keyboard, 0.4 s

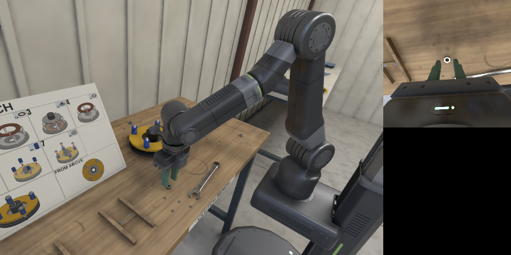R -3 499 534, 0 100 0, 61 0 79, 31. Base. Camera 536, 7 49 87, 99 -13 0

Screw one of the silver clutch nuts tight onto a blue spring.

> f18 e3
